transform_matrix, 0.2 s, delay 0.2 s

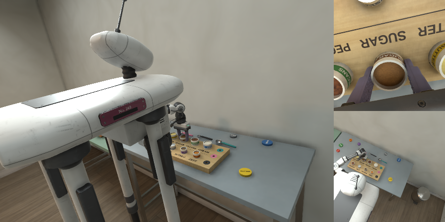R 625 187 53, 0 -1 -100, 0 100 -1, 51. Base. Camera -254 -603 649, 66 68 -31, 67 -72 -16
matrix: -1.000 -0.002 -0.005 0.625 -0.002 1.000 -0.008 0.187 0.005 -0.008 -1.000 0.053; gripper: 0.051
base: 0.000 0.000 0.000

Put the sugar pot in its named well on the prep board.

matrix: -1.000 -0.002 -0.004 0.625 -0.002 1.000 -0.008 0.187 0.004 -0.008 -1.000 0.053; gripper: 0.068
